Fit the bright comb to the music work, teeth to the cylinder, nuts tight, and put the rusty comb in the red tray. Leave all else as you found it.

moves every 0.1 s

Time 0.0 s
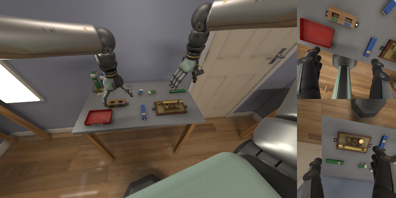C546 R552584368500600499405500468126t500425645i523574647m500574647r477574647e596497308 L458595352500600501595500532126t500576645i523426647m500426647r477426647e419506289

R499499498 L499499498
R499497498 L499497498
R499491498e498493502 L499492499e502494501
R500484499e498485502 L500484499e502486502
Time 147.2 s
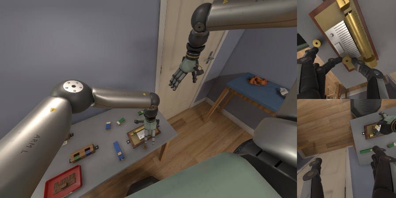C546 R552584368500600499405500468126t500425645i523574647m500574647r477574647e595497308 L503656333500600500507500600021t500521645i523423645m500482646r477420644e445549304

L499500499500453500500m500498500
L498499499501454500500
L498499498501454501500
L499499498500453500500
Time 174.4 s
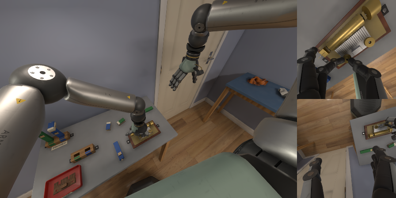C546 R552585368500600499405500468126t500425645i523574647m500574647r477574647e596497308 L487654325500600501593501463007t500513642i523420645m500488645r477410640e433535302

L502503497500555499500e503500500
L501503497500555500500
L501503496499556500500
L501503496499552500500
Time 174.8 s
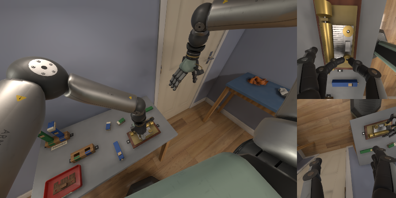C546 R552584368500600499405499468126t500425645i523574647m500574647r477574647e595497308 L487654326500600501536501407007t500513642i523420645m500488645r477410640e437531302

L500503496499532499500
L500503496500512499500
hold
hold
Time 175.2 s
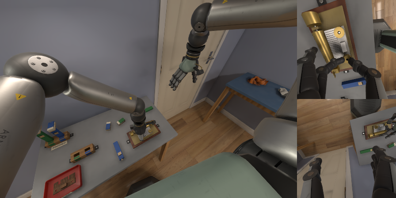C546 R552584368500600499405500468126t500425645i523574647m500574647r477574647e595497308 L487654326500600501517501402007t500513642i523420645m500488645r477410640e439528301

L499499499500500500500
hold
hold
hold
L500501497500498500500i500501500r500501501
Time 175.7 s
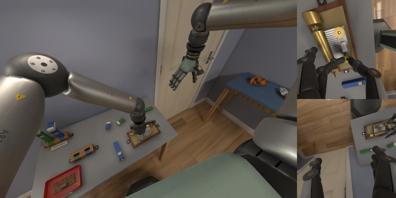C546 R552584368500600499405500468126t500425645i523574647m500574647r477574647e595497308 L487654326500600501518501402007t500513643i523421645m500489645r477410640e439528301

L500502496499494500500t500495499i500497498m500510496r500498499
L500503496499477500500t500502501i500487493m500501499r500493494
L499503496499458500500t500507502i500486492m500493501r500493494
L499503496500449500500t500509503i500484490m500492502r500488490
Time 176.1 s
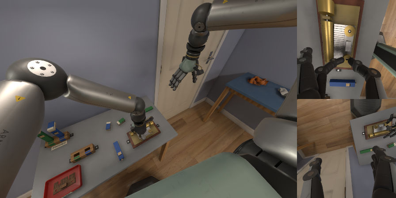C546 R552584368500600499405500468126t500425645i523574647m500574647r477574647e595497308 L487654325500600500550500413008t500513642i523411640m500487645r477407637e436532302

L499502497500448500500t500511503i500489492m500491502
L500501498500448500500t500512504i500491492m500493502
L500499499500448500500t500509502m500497501
L500498499500449500500t500503500i500496496m500501500
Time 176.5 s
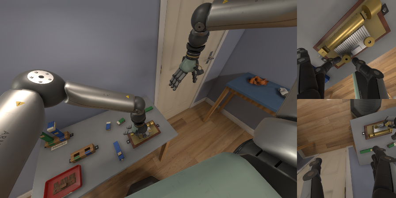C546 R552584368500600499405499468126t500425645i523574647m500574647r477574647e595497308 L487654325500600500599500483028t500525646i523402633m500478647r477398629e430539303

L499498498500448500500t500499499i500496496
L499498498500448500500t500497499i500496496
L499499499500448501500
L497499503501447501500t500496499
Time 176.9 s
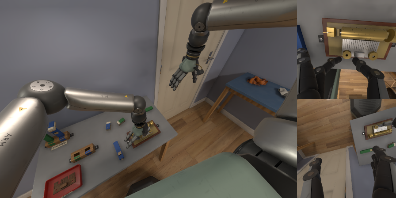C546 R552584368500600499405500468126t500425645i523574647m500574647r477574647e595497309 L488654323501600498583500556026t500524645i523402633m500480647r477398629e426547304

L494500507502446501500t500496499
L490501510502446502500t500496499e495513500
L489502508501446502500i500496496e496513499
L498502499500447500500e500509500
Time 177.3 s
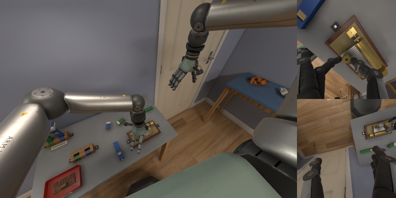C546 R552584368500600499405500468126t500425645i523574647m500574647r477574647e595497308 L487654325500600500526500596022t500520644i523402633m500480647r477398629e424553302

L501501497500448500500t500501501e503503501
L502499497500449501500e503499500
L502499498500449500500t500501501i500496496e501501500
L500499499500448500500e501499500
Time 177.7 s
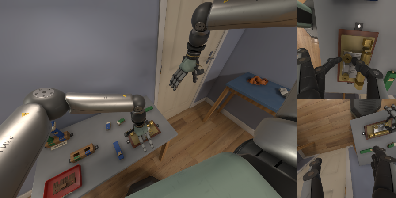C546 R552584368500600499405499468126t500425645i523574647m500574647r477574647e595497308 L487654325500600500450500587024t500522645i523402634m500480647r477398629e424554303

L499499499500448500500e501500500
L499498499500447500500t500499499e501498500
L499498499500448500500e502499501
L500497499500448500500i500496497e501497500
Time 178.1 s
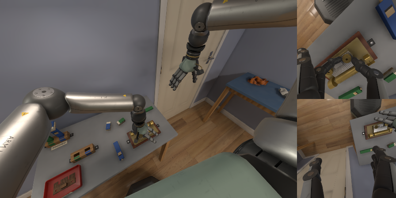C546 R552584368500600499405500468126t500425645i523574647m500574647r477574647e596497308 L488654325500600500401500516023t500521645i523403634m500480647r477398629e424553302

L500497499500449500500e500501500
L500498499500449500500e501504501
L499499499500448500500i500496496e501502501
L498500499500449500500e501501501
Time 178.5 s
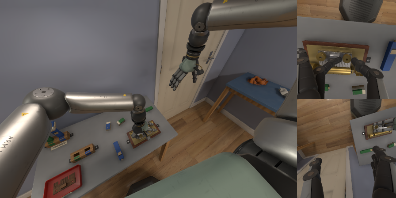C546 R552584368500600499405499468126t500425645i523574647m500574647r477574647e595497308 L487654325500600500419500442023t500521645i523400632m500480647r477398629e424553302

L499501499501448500500i500496497e502499501
L499501499501449500500
L499501499500452500500m500499500
L499501499500470500500i500499499
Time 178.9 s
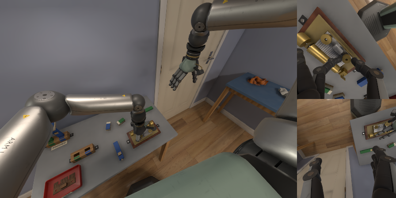C546 R552584368500600499405500468126t500425645i523574647m500574647r477574647e595497308 L487654325500600500472500404023t500521645i523398629m500481647r477398629e423556302

Le501501500
L500499499500499500500
L500499498
Lt500499500m500501500
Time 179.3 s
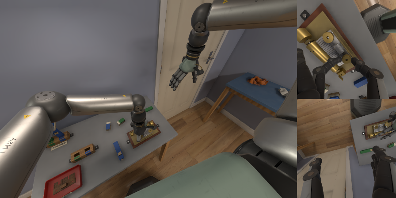C546 R552584368500600499405500468126t500425645i523574647m500574647r477574647e595497308 L487655325500600500481500402023t500521645i523398629m500480646r477398629e423557302

L499499499500501500500t500496500m500505500
L500498499500502500500
L500498498500502500500t500496500m500505500
L500499498500503500500t500497499i500501501m500506498r500501501
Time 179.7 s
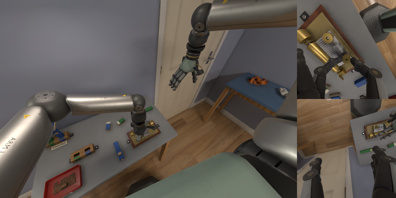C546 R552584368500600499405500468126t500425645i523574647m500574647r477574647e595497308 L487654325500600500479500402019t500519645i523398629m500482647r477398629e424556302

L499499499500507500500t500493497i500505504m500514494r500505504
L499499499500515500500t500496498i500506505m500510496r500506505
L499500498500531500500t500495498i500506505r500506505
L500501497500546499500i500506505r500505504e504487502
